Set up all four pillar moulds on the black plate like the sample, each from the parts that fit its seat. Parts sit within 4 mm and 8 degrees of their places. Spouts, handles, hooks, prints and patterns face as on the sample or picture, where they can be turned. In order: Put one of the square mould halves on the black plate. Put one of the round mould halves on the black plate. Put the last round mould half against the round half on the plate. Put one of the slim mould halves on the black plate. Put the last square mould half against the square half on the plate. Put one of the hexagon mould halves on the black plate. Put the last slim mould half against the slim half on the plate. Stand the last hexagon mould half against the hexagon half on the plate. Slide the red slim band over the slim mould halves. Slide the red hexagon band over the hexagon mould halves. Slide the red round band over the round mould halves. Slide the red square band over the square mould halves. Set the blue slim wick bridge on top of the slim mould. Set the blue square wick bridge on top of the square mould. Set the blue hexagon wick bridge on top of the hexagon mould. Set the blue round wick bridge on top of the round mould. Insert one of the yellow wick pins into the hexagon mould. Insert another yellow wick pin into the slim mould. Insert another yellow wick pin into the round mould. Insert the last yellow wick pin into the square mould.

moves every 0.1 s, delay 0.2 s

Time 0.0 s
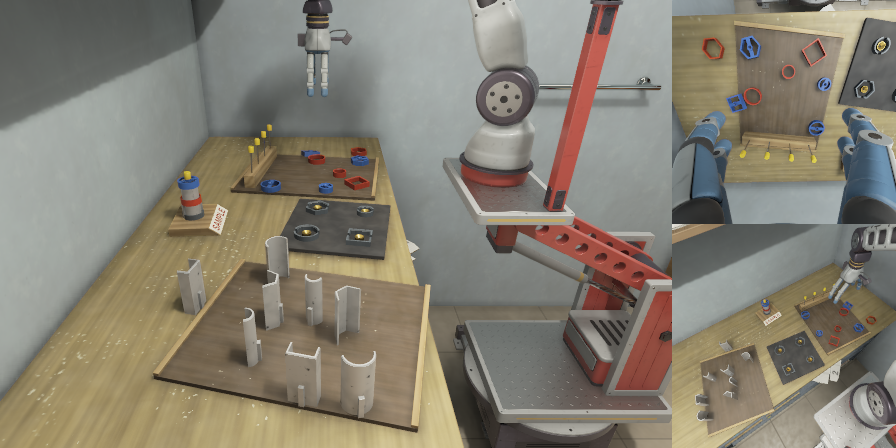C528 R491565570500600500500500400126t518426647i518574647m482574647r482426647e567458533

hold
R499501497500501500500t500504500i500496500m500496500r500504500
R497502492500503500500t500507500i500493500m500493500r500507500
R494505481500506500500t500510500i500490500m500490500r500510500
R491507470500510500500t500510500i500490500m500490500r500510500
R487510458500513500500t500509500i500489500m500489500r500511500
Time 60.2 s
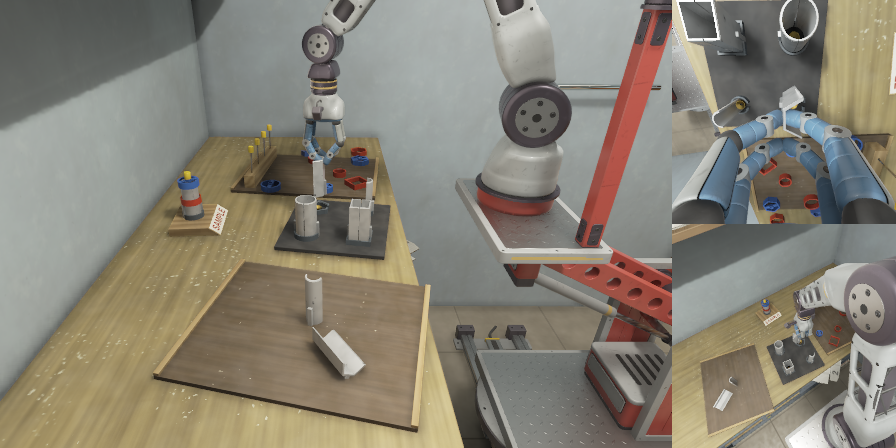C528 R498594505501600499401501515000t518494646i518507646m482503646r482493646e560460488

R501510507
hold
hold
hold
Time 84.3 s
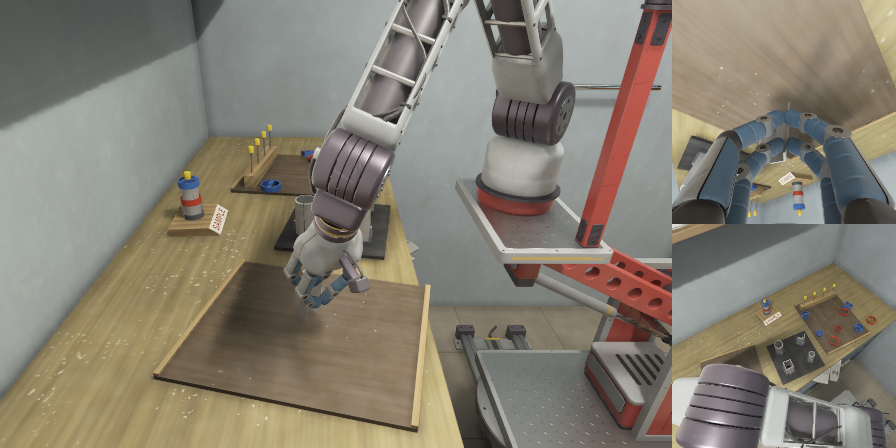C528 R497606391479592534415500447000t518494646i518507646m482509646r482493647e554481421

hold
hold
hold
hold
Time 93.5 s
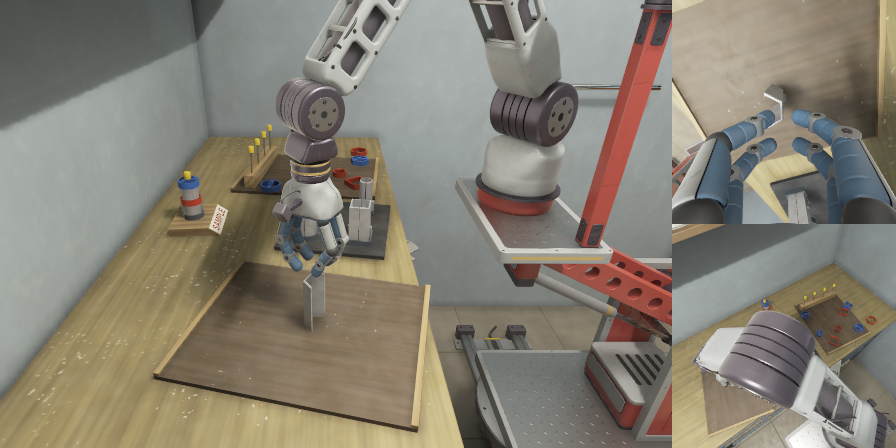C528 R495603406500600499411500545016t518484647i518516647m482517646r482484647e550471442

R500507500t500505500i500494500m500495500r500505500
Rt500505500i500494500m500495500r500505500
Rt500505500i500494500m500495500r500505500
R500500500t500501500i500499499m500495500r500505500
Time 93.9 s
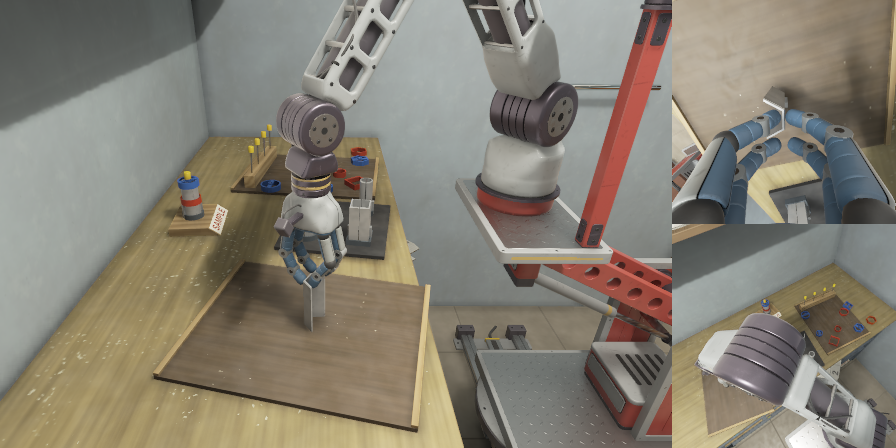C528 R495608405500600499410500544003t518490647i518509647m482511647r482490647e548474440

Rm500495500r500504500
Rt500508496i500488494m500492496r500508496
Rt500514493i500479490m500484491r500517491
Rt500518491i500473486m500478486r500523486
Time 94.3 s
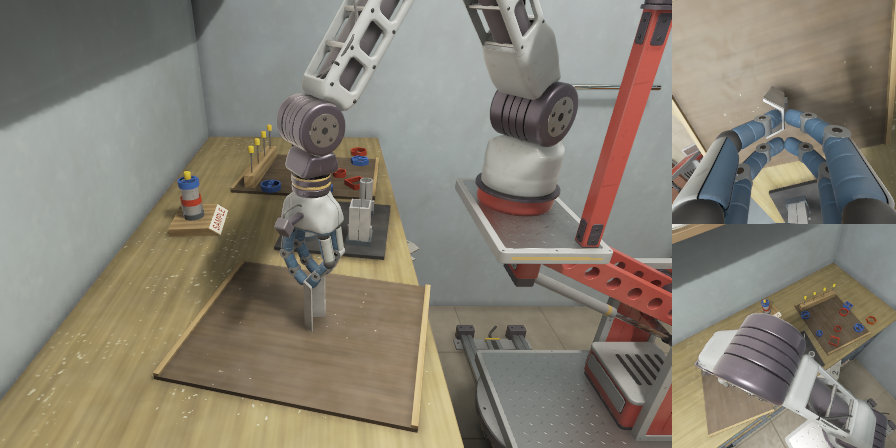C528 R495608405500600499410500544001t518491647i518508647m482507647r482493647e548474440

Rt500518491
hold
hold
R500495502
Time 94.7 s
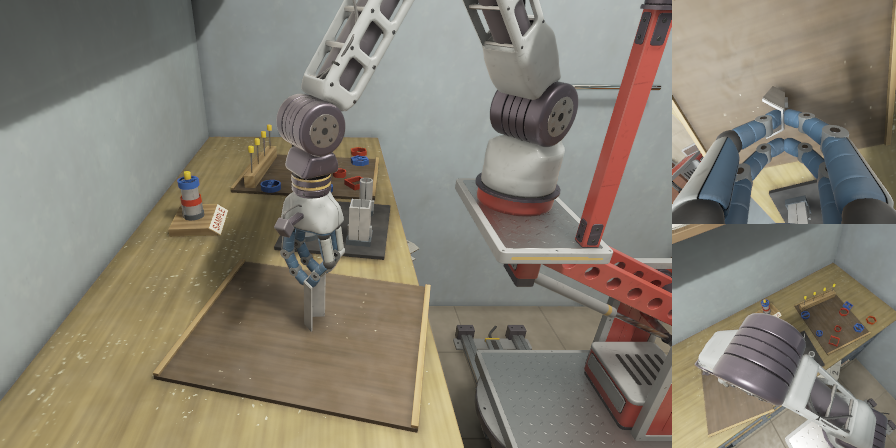C528 R495608405500600499410500544000t518493647i518506647m482505645r482495646e548474440

R499489507
R498483520500499500500
R497480534500497500500
R497477546500496500500
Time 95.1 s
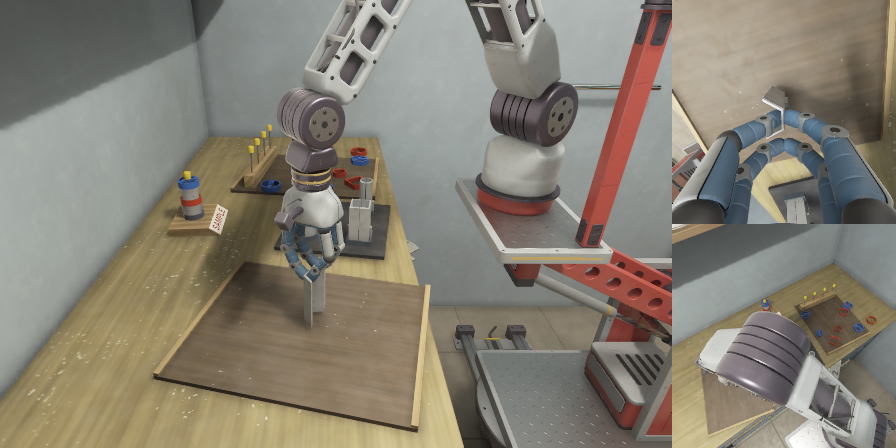C528 R495605407500600499410500544000t518493647i518506647m482505645r482495646e549473441

R496477552501496500500
R496477555501495500500
R496477555500495500500
R496477555500495500500
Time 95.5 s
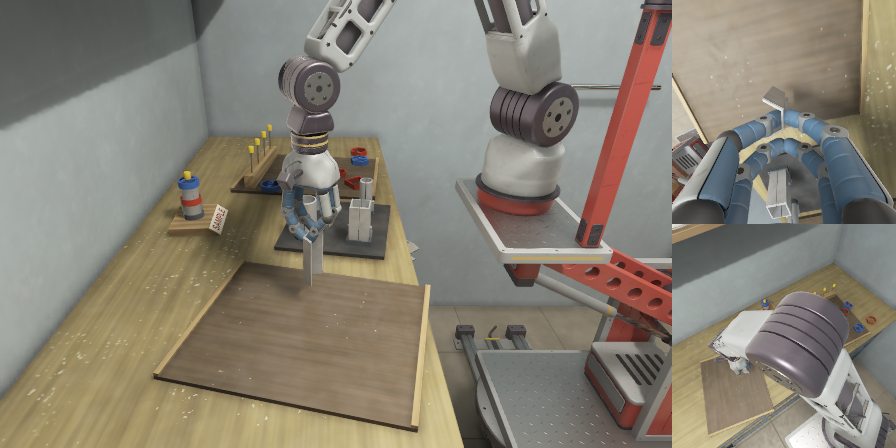C528 R493596426500600500408500540000t518493647i518506647m482505645r482495646e553466452

R496477555501496499500
R496477555501496499500
R496478556501496500500
R495481556501495500500
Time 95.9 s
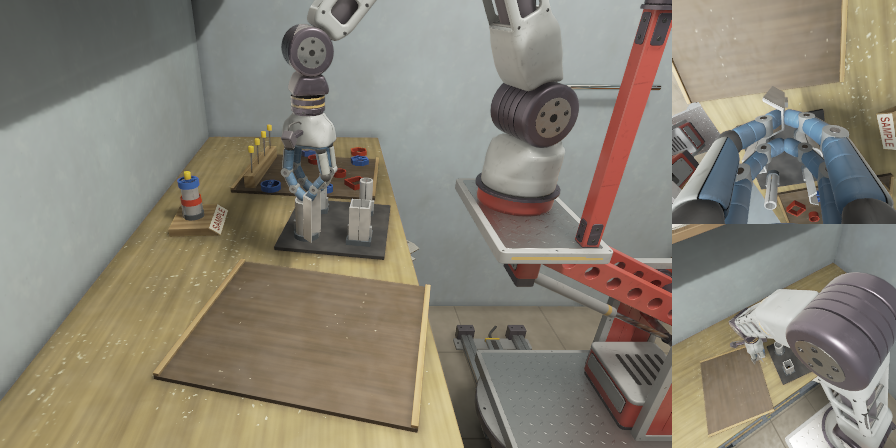C528 R492587448500600499406500533000t518493647i518506647m482505645r482495646e559461465

R495485556501495500500
R495489557500495500500
R496491558500495500500
R495492559501495500500
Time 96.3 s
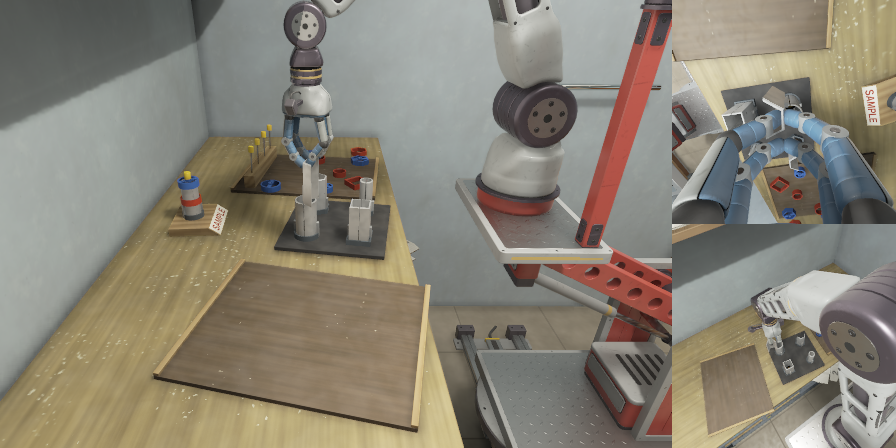C528 R490580471500600500404500527000t518493647i518506647m482505645r482495646e564458474

R496492559501495500500
R495493557501496500500
R496496552501496500500
R496505543501496500500
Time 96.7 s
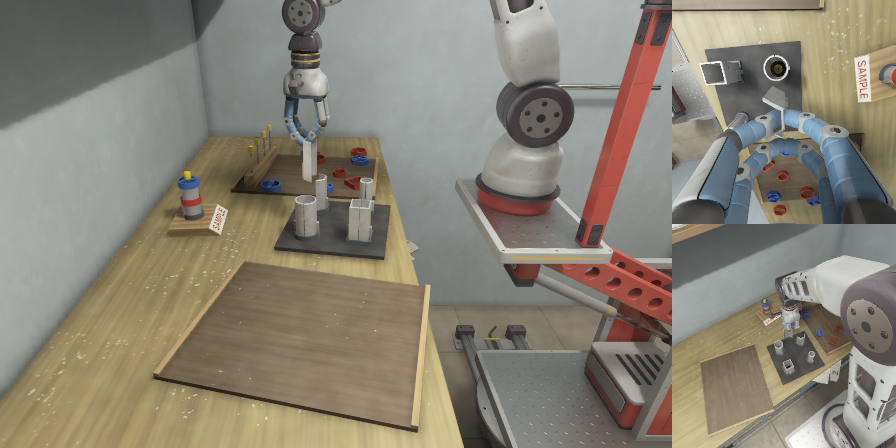C528 R488576495500600499402500520000t518493647i518506647m482505645r482495646e564458482

R498517533
R498533519500499500500
R499544507
R499547501
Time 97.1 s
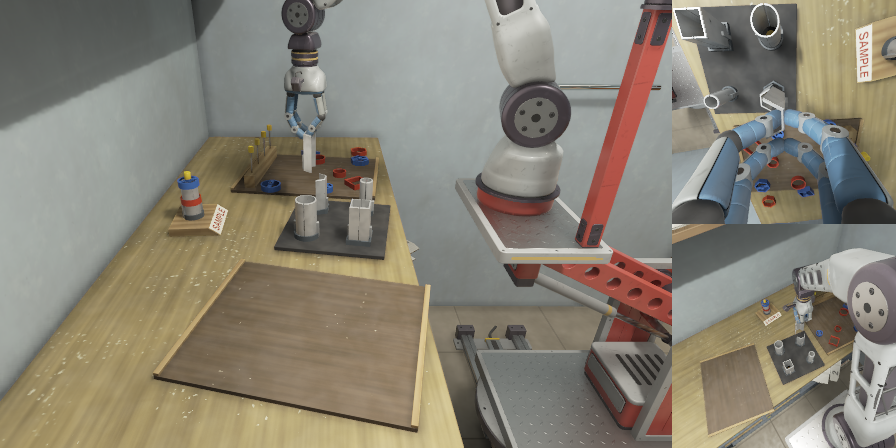C528 R486580511500600500401500516000t518493647i518506647m482505645r482495646e561460489

R500541500
R500530500
R500519499
R500508499
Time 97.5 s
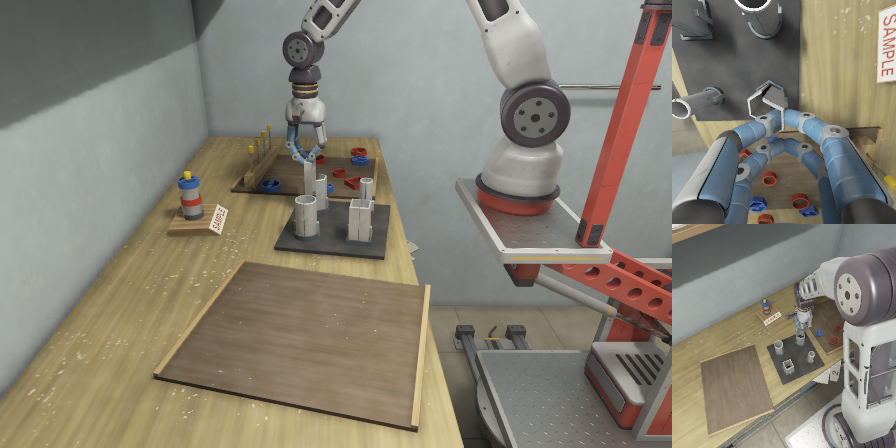C528 R486598512500600500401500516000t518493647i518506647m482505645r482495646e550466493

hold
R500500500
hold
hold
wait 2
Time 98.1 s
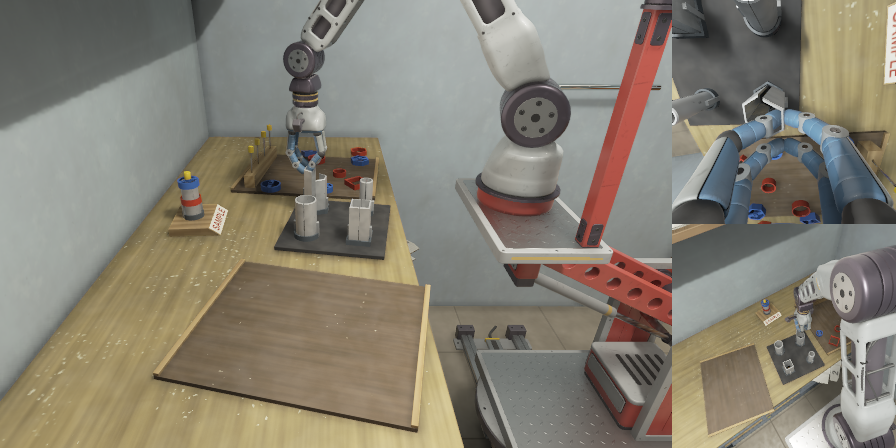C528 R486601512500600500401500516000t518493647i518506647m482505645r482495646e547468494

R501500500
R503502500500499499500
R504503500
R504504500
R504504499
R502505499
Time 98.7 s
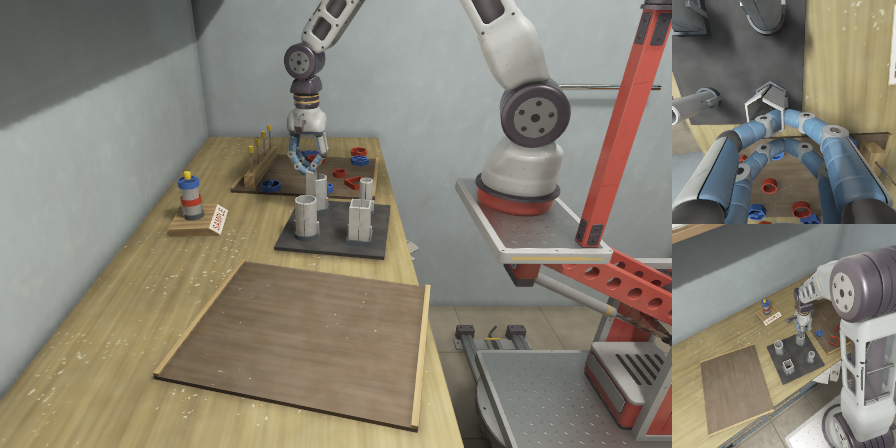C528 R487602512501600500401501515000t518493647i518506647m482505645r482495646e547468494

R501506500
R500506500
R500506500
R500506500
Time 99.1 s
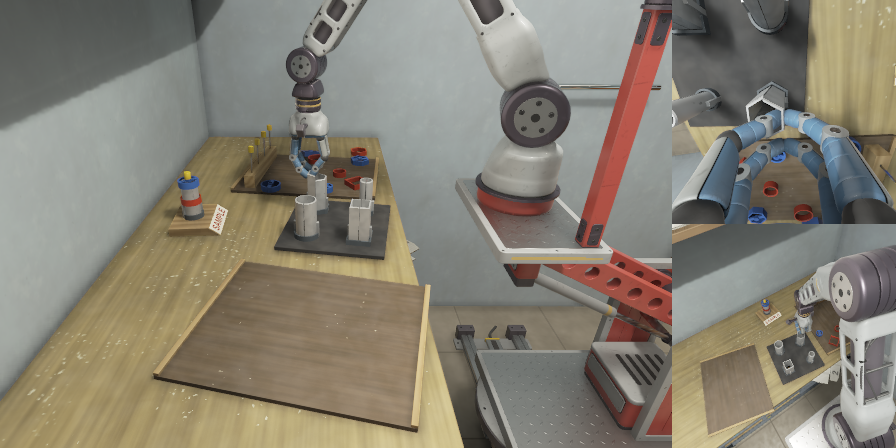C528 R488604512501600500401501515000t518493647i518506647m482505645r482495646e546468494

R500506500
R500504500
hold
hold
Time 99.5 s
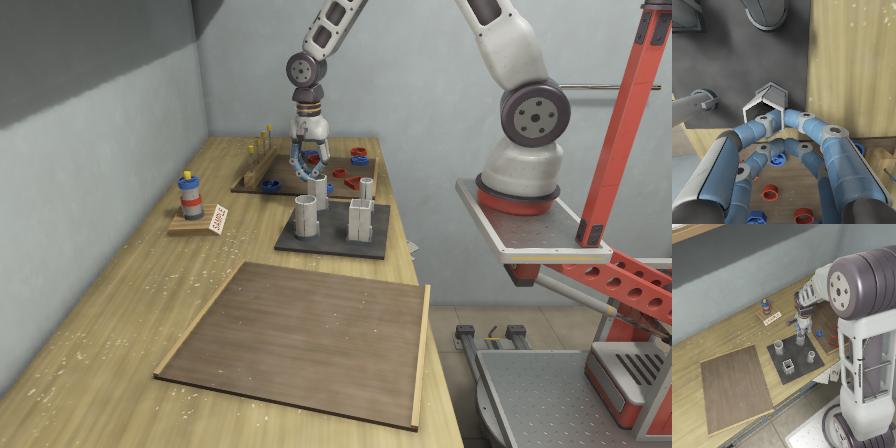C528 R488606511501600500401501515000t518493647i518506647m482505645r482495646e545470495

Rt500512494i500484492m500486493r500515492
Rt500503499i500496499m500497499r500504499
R500499500t500499500i500501500m500501500r500499500
hold
R500498500t500499499m500500499r500499499
R500496500i500500499m500500499
R500491500t500497500i500503500m500503500r500497500
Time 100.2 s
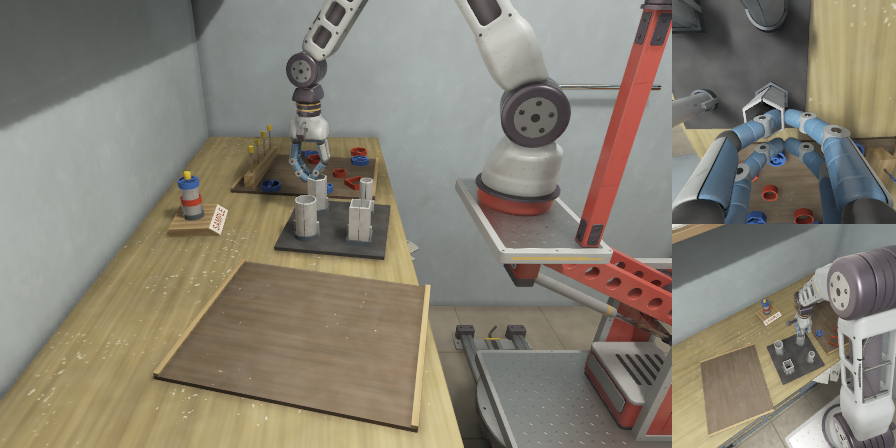C528 R488606511501600500401501515001t518491647i518508647m482507646r482493646e545470495

R501487501t500493500i500509500m500507501r500493501
R502484506500498500500t500490500i500512500m500511501r500489501
R504486514500495500500t500489500i500513500m500513501r500487501
R507496525500492500500t500489500i500512500m500514500r500487500
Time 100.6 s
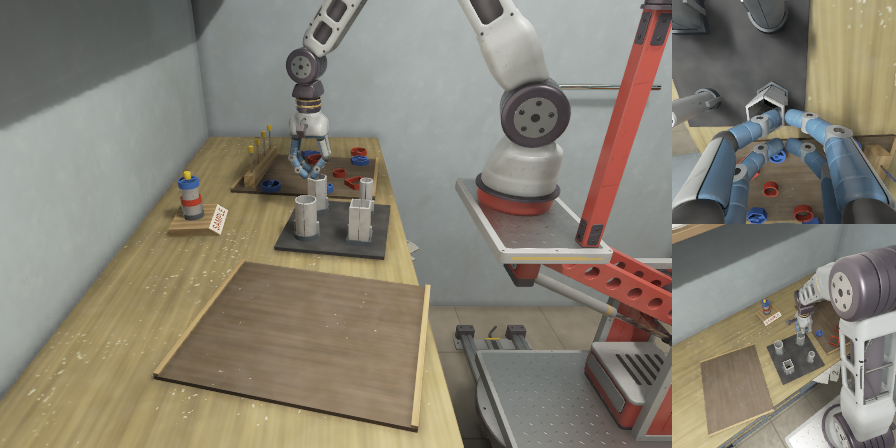C528 R488603512501600500401501515007t518488647i518511647m482510646r482491646e547468494

R509508535500489500500t500489500i500511500m500514500r500487500
R512516544500486500500t500489500i500512500m500513500r500487500
R513519549500484500500t500489500i500512500m500513500r500487500
R514519551500483500500t500491500i500510500r500490500
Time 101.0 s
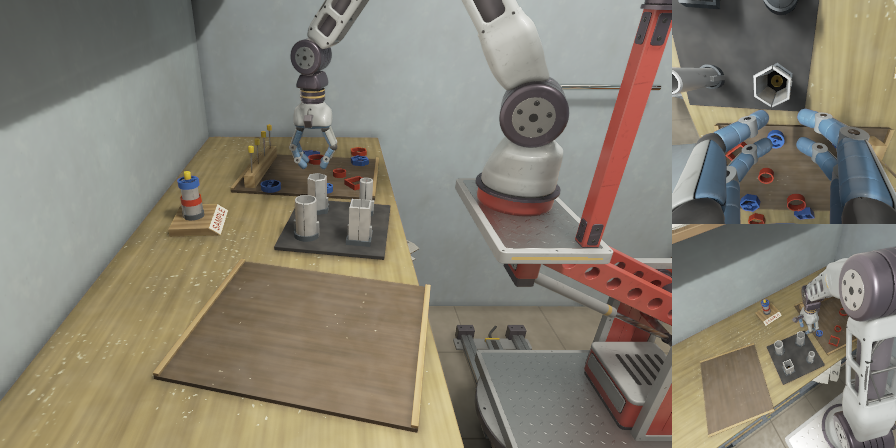C528 R491601521501600500400501505035t518474647i518525647m482525646r482476647e549467498

R514520552500482500500m500506500
R515520552501482500500
R515520552501483500500
R514519549501484500500
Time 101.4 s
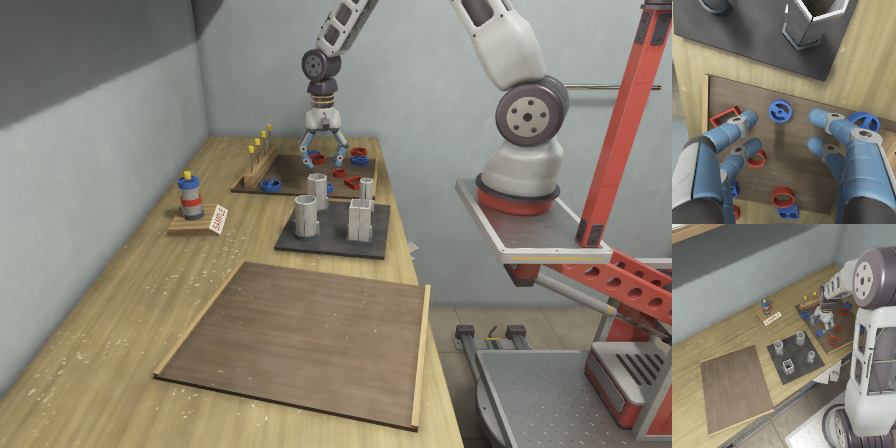C528 R496609541501600499402500481058t518463647i518537647m482537646r482464647e547473510

R512517546500485501500
R510514538500487501500
R509512530501490500500
R506508520501493500500
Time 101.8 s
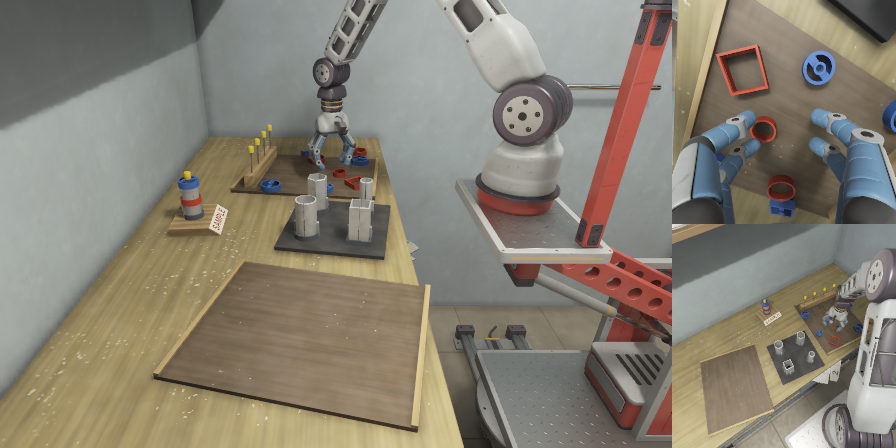C528 R502617561500600499409500460060t518462647i518538647m482538646r482463647e547479524

R503505513501495500500
R502502506
R500501502
hold
